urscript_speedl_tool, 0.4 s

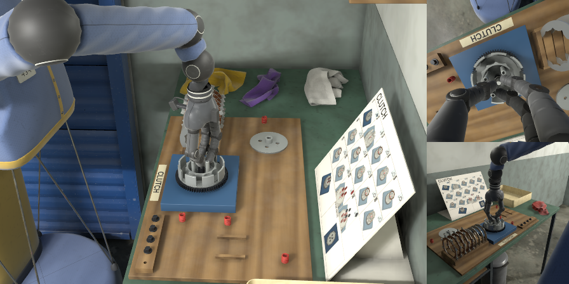R -53 898 1276, 0 100 0, 50 0 87, 0, tips 0 -13 177, 15 14 178, -15 6 176. Base. Camera 1805, -2 56 83, 100 3 0

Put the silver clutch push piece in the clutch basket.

speedl(in_tool([0.008, 0.011, -0.079, -0.03, 0.00, -0.06]), a=5)
rq_move(241)
set_thumb([0.000, -0.004, 0.001])
set_index([0.000, 0.004, 0.003])
set_middle([0.000, 0.010, 0.001])
set_base([0.000, 0.000, 0.000])
